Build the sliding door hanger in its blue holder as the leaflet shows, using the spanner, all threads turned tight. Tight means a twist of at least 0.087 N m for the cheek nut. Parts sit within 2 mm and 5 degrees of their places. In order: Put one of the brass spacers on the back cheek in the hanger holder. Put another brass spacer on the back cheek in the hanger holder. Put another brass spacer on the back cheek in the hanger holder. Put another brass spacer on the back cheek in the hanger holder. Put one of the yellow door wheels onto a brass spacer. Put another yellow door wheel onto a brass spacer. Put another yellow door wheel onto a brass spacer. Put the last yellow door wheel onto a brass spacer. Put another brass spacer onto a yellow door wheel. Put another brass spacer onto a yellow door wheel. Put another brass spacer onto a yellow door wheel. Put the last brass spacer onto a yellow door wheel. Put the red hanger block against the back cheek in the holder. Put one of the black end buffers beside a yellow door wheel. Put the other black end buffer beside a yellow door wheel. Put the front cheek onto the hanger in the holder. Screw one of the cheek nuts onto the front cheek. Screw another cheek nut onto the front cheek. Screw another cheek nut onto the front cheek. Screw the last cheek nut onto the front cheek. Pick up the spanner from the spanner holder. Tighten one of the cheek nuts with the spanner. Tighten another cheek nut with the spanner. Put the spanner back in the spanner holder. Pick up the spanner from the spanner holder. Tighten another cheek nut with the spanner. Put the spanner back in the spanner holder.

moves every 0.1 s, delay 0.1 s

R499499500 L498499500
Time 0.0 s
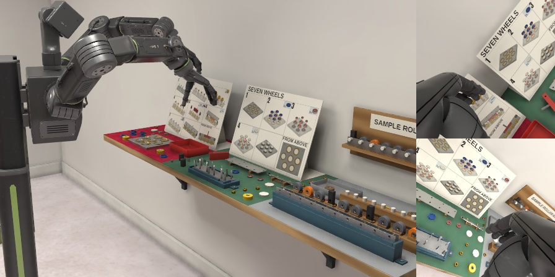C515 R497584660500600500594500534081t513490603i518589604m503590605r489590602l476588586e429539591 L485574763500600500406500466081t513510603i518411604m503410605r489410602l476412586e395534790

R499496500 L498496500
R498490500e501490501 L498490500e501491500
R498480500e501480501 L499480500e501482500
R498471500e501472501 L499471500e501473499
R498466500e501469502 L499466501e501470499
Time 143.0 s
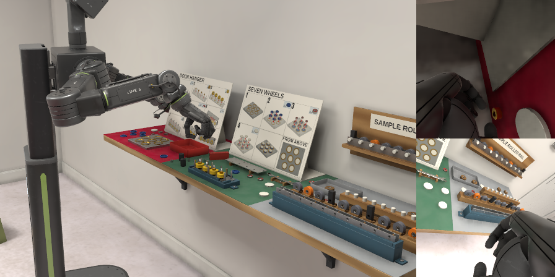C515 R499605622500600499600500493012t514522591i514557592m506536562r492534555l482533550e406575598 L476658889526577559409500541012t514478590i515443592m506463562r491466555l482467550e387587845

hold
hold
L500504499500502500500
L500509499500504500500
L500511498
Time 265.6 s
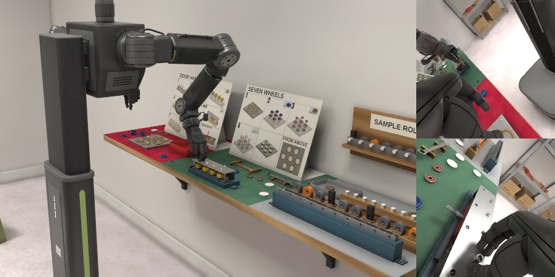C515 R498645703500600500542500409018t513524604i520555605m505555605r492534555l482533550e518545689 L419616797500600500453500588018t513482604i513439606m506463562r492466555l482467550e348543795

R500500499500501500500t500503500i500496500m500496500
R500500498500503500500t500504500m500495500
R500500498500504500500i500496500m500495500
R500499498500506500500t500503500i500495500m500495500
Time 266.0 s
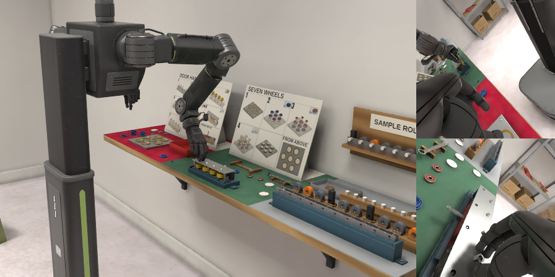C515 R498645703500600500541500409012t513527604i520551605m505551605r492534555l482533550e518545689 L419616797500600500453500588018t513482604i513439606m506463562r492466555l482467550e348543795

R500499499501509500500t499499500m500495500
R500500499501513500500i500495500m500495500
R499500499500521500500i500495500m500495500
R499500499500531500500t500499500i500495500m500499500
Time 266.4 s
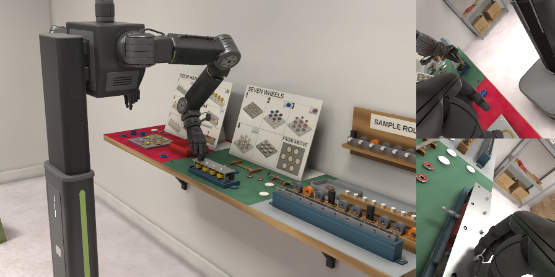C515 R498645703500600500532500405007t512526604i520547606m505545606r492534555l482533550e519545687 L419616797500600500453500588018t513482604i513439606m506463562r492466555l482467550e348543795

R500500499500546500500t501503500i500499499m500499499e511509480
R500500499500560500500t501508498i499497498m500497498r500500498l500500498
R500500499500569500500t501511497i498496497m500495497l501500498
R500500499500573500500t501509497r500500497e518511457
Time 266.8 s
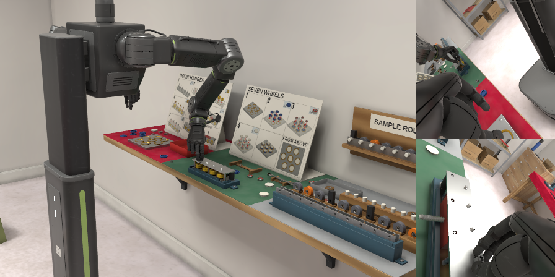C515 R498645703500600500485500401004t512528604i520545605m505544605r492534554l482533549e521548682 L419616797500600500453500588018t513482604i513439606m506463562r492466555l482467550e348543795

R500499499500575500500t501509497i499495498l501500498
R500499499500575500500m499495498r500500498
R500499499500576500500r500500498l500500498
R500499498501576500500r500500498l500500498
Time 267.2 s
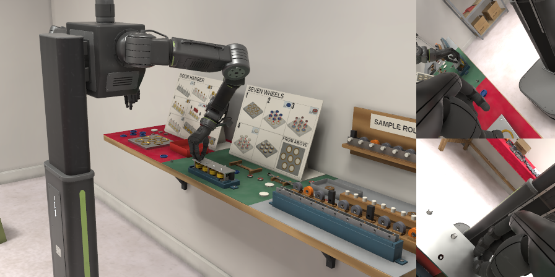C515 R498645703501600500419500441003t512529604i520545605m505544605r492533552l483533547e527551668 L419616797500600500453500588018t513482604i513439606m506463562r492466555l482467550e347543795

R500499498501576500500
R500499498501576500500r500500498l500500498e503508430
R500499498501576501500
R501499498501575501500e496503439
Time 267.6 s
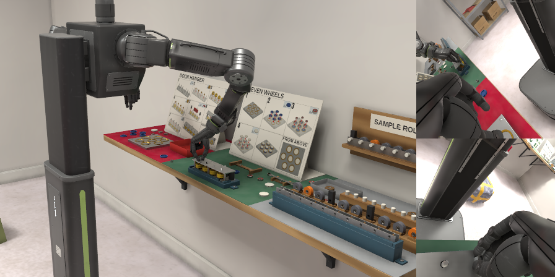C515 R498645703501600499401501516002t512529604i520544605m505543605r492533550l482533545e529553649 L419616797500600500453500588018t513482604i513439606m506463562r492466555l482467550e347543795

R501500498501568501500i499496499r500501499l500501499e495500452
R500499498501559501500e495499465
R498499498501552501500e490512462
R497500499502551501500
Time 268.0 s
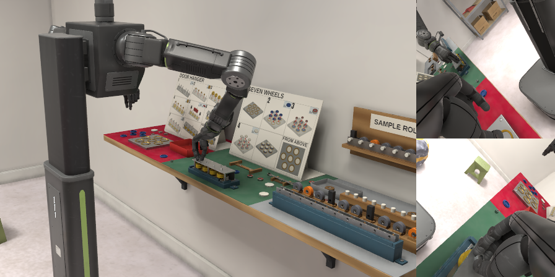C515 R498645703501600498436502577002t512530603i520545605m505545605r492534548l482534544e528554633 L419616797500600500453500588018t513482604i513439606m506463562r492466555l482467550e348543795

R498500499502553501500t501507498i498495498r499501499l500501499
R500500498502557500500
R501499497501560499500t503509498i499498499
R501499497501562498500
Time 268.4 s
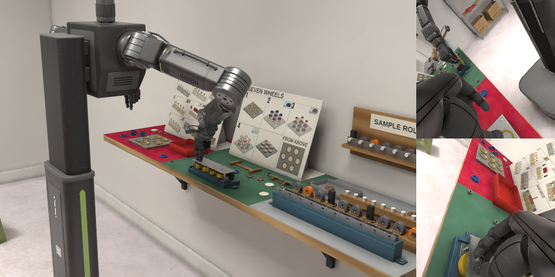C515 R498645703499600498485501599002t511529604i519543605m505545605r491535547l482535543e521564619 L419616797500600500453500588018t513482604i513439606m506463562r492466555l482467550e348543795

R501500498501564498500
R501500498502568499500i499495499m500492497r500501499e474547504
R500500498502568499500
R500500498502553499500
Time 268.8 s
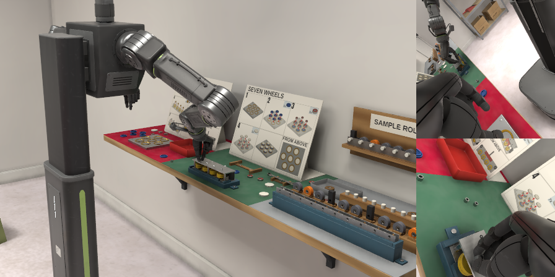C515 R498645703499600498549502587002t513531604i520545606m505545606r491535547l482535543e512577614 L419616797500600500453500588018t513482604i513439606m506463562r492466555l482467550e348543795

hold
R499500499501515499500
Rt499507498m499493496
hold
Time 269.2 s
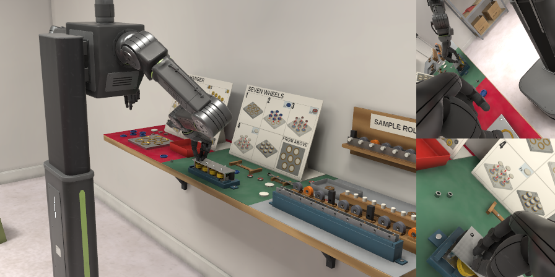C515 R498645703500600500577500563002t514530604i520545606m505544606r491536547l482535542e508587617 L419616797500600500453500588018t513482604i513439606m506463562r492466555l482467550e348543795

Rt499509497m500492496
R499500498t500507498i499496498m500495498
R499500498500498500500t500502499i500499499m500498499
R499500499500496500500t500499500i499500500m499501500
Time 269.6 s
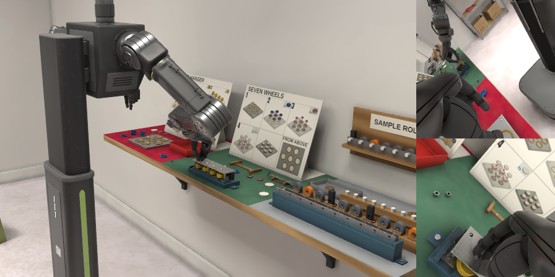C515 R498645703500600500578500563002t514530604i521545606m505543605r491536547l482535542e508587618 L419616797500600500453500588018t513482604i513439606m506463562r492466555l482467550e348543795

R499499499500491500500i500501500m500502500
R499497499500486500500t500498500i500502500m500502500
R499495498500476500500t500497500i500503500m500503500
R500492499500466500500t500494500i499507500m500508500r500499501l500500501
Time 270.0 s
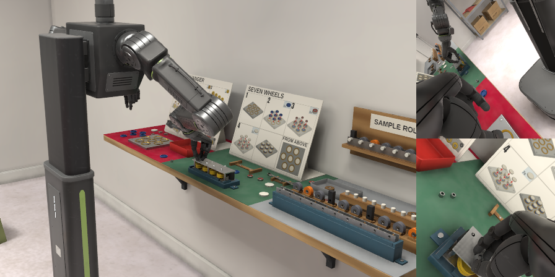C515 R498645703500600500572500570006t513528604i521548606m505546606r491536547l482535542e508586617 L419616797500600500453500588018t513482604i513439606m506463562r492466555l482467550e348543795

R500491499500451500500i499509499m500511499r500498503e519460487
R500492499500439500500t499498500i500506499m500508499r500499505l500499503e524452492
R500493499500430501500i500502500m500503500l501498505
R500495499501427501500r500500502
